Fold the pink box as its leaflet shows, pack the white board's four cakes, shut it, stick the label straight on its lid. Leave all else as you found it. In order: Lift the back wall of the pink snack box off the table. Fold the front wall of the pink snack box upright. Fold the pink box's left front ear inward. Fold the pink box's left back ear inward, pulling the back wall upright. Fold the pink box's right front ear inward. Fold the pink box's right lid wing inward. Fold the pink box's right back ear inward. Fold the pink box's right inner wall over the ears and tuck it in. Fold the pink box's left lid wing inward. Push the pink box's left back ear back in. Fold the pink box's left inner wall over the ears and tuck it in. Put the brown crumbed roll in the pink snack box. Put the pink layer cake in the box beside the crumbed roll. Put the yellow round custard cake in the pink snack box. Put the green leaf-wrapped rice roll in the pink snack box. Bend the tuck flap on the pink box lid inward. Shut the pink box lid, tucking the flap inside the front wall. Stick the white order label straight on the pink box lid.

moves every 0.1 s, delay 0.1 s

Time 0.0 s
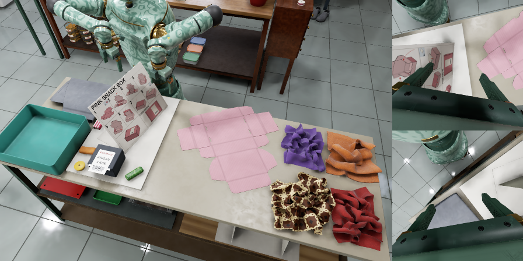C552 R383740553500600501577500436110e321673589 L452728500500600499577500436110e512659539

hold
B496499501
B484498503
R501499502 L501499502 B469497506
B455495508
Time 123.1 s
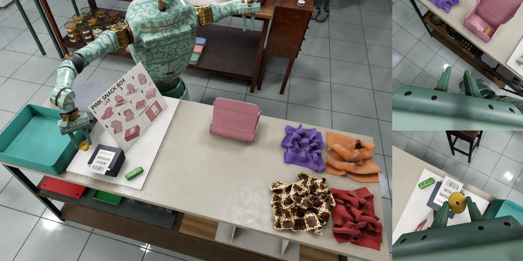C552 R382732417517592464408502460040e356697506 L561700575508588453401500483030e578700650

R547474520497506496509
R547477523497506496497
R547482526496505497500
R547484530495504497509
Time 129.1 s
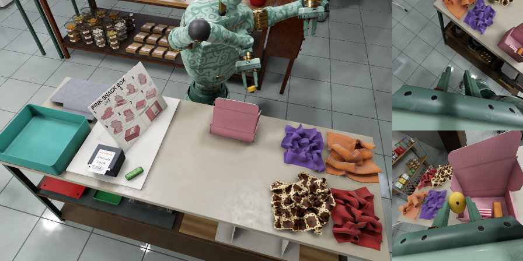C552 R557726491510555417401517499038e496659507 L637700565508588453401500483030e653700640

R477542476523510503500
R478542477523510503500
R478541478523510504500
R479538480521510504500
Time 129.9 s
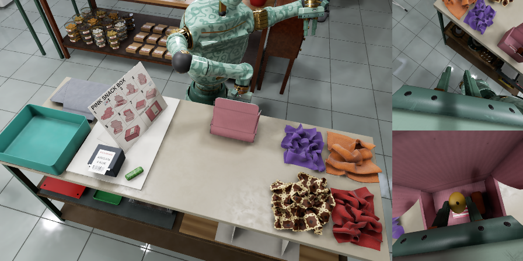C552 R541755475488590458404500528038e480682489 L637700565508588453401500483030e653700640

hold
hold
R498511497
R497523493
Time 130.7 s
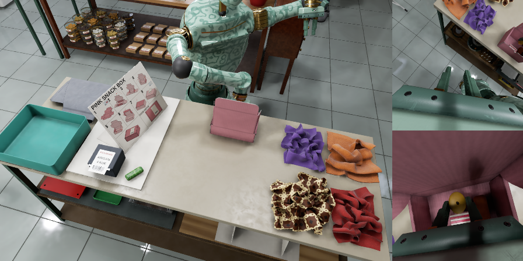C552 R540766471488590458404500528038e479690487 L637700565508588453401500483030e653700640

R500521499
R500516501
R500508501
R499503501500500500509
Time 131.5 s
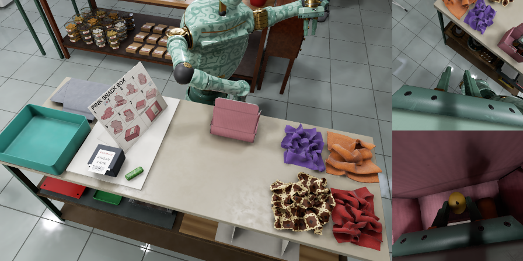C552 R540776470488590458404500527039e481696486 L637700565508588453401500483030e653700640

R499499500500501500521
R499497500
R500490501500500500500
R500484503
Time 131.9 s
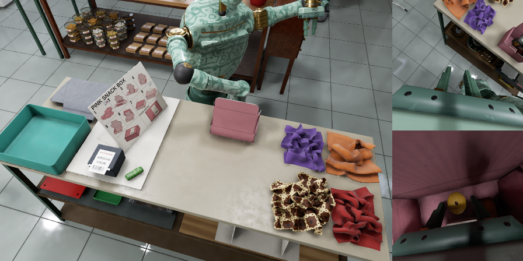C552 R540776470488590458404500528060e481696486 L637700565508588453401500483030e653700640

R501475506
R502467509
R500461513501501500500
R496459517501502500500
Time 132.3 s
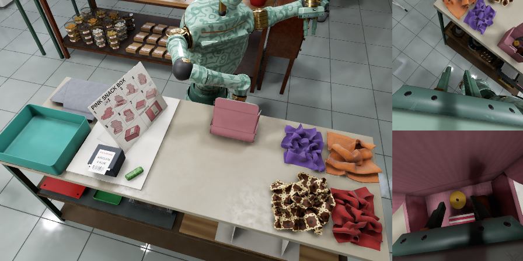C552 R540766472488590458404500528060e480690487 L637700565508588453401500483030e653700640

R489458521501503500500
R482459523501504500500
R474459522502506500500
R466460520503508501500
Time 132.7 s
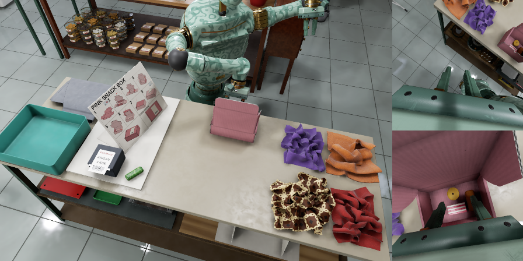C552 R536748480487590459405500532060e475678490 L637700565508588453401500483030e653700640

R460462514504509501500
R456465508505510501500
R453470500507511502500e457485515
R451474493508511502500
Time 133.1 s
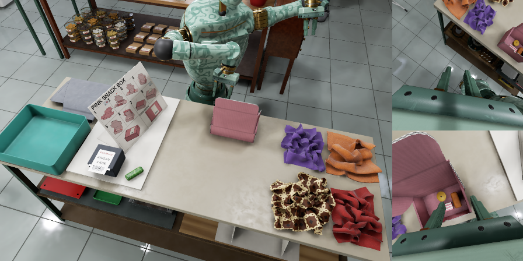C552 R518731486481592467410497545060e455668497 L637700565508588453401500483030e653700640

R450480485508511502500
R449486478509512503500
R451493471509512504500
R454499466508512504500
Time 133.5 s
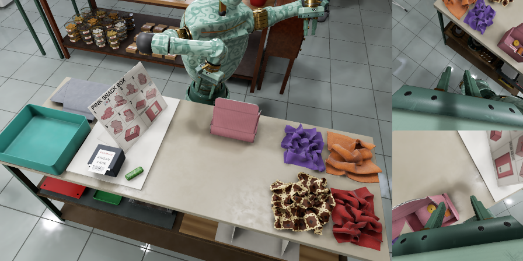C552 R500723481475595480418490556060e442668501 L637700565508588453401500483030e653700640

R456504462508511504500e486510501
R458509460507510504500e492512497
R461514458505509503500
R463517457504508503500
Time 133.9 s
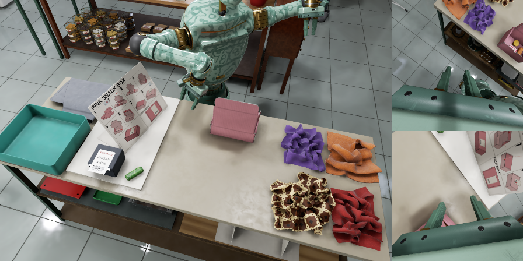C552 R482725466469595497428479566060e435671502 L637700565508588453401500483030e653700640

R465519457502506503500e503517490
R466521457500505502500
R466524457499505501500
R466525457498505501500
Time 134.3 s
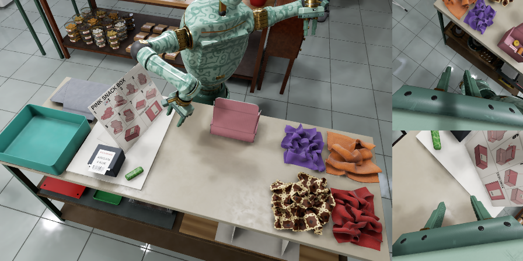C552 R468732448466594504435474572060e436678499 L637700565508588453401500483030e653700640

R466527458496504501500
R466528459494502500500
R464529461492501499500
R462529463491501499500
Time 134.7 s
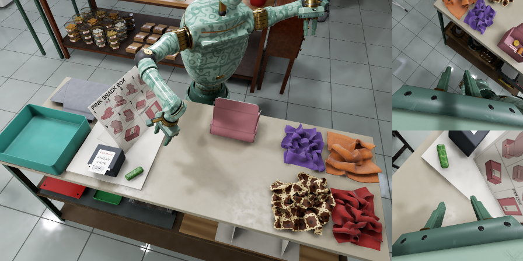C552 R454743430467594502440477576060e440686494 L637700565508588453401500483030e653700640

R461529466489501498500
R459529469488500498500
R455529472488500498500
R455527477488499497500
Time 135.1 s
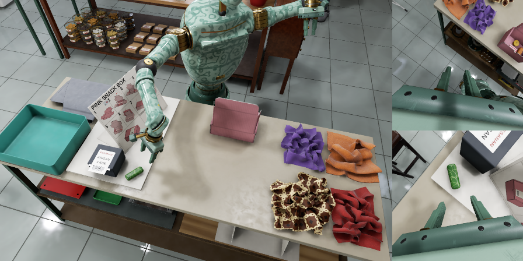C552 R439755416470595490440489579060e439696492 L637700565508588453401500483030e653700640

R470517486492499498500
R487506495496500500500
R498500499
hold
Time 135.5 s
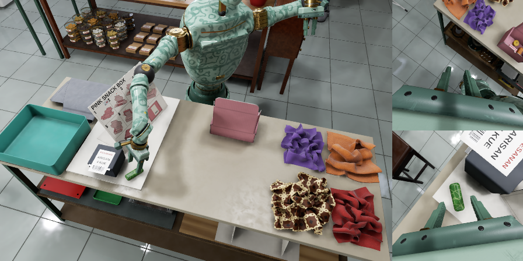C552 R427763410473594480439500580060e436702493 L636700565508588453401500483030e653700640

hold
hold
hold
R499500501
R499501500
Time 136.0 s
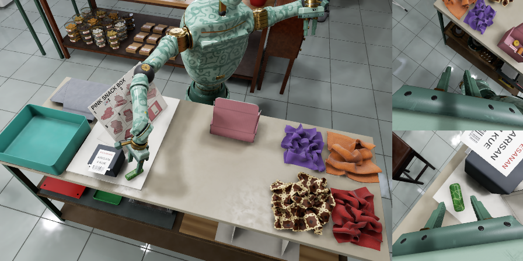C552 R426763410472594479439500580060e436702493 L637700565508588453401500483030e653700640

hold
hold
R500499501
R499505499500500500487
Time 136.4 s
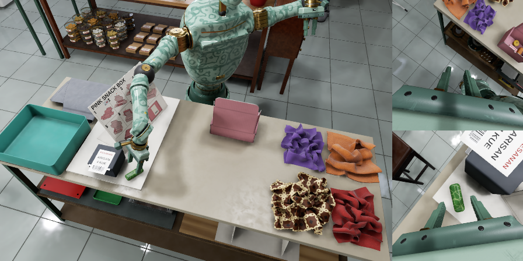C552 R426763410472594479439500580060e436702493 L637700565508588453401500483030e653700640

R496515496
R495522495
R495522496
R497517498
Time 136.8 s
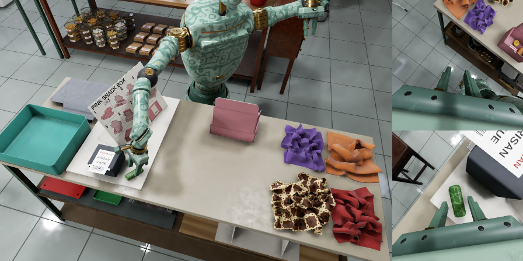C552 R425770408472594480440499580047e439706491 L637700565508588453401500483030e653700640

R498513499
R499509500
hold
hold
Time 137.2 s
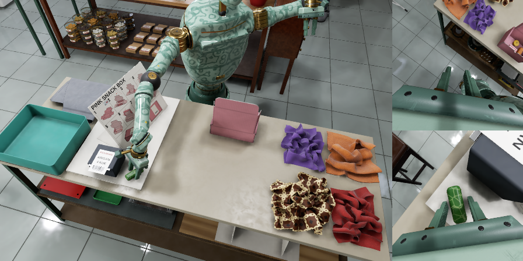C552 R424775408472594480440500580047e442710490 L637700565508588453401500483030e653700640

R500499500
hold
hold
R500499501500500500497
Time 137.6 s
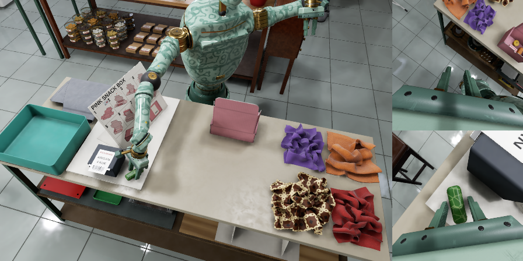C552 R424775407472594480439500580047e443711490 L637700565508588453401500483030e653700640

hold
R499499500500500500497
hold
R500500500500500500497
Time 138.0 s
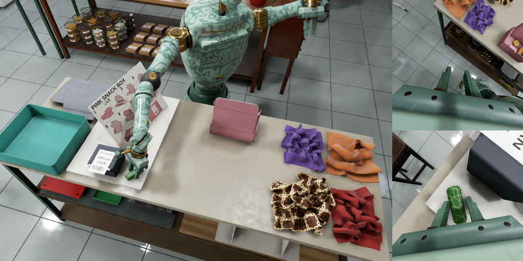C552 R424775407472594480439500580041e442711490 L637700565508588453401500483030e653700640

hold
R500499501500500500497
hold
R500499500500500500497
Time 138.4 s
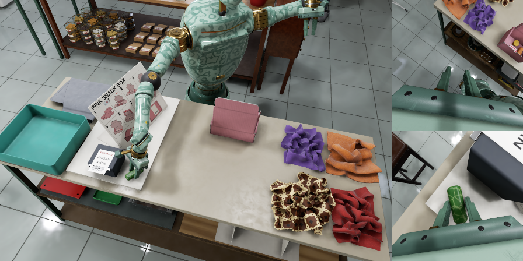C552 R424775408472594480439499580035e443711490 L637700565508588453401500483030e653700640

R500500500
R500500501500500500497
hold
hold
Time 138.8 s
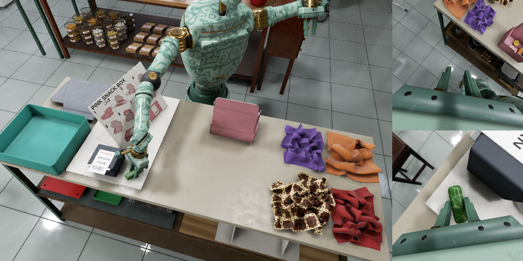C552 R424775408472594480439499580030e443711490 L637700565508588453401500483030e653700640

hold
R502487501500500500497
R505475503500500500496
R512468507502500500500
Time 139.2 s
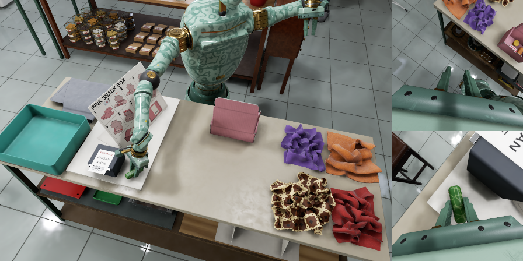C552 R425772408472594480439499580027e442709490 L637700565508588453401500483030e653700640

R519467512504501501500
R528467516507501501500
R533468521509501501500
R538469527510500501500
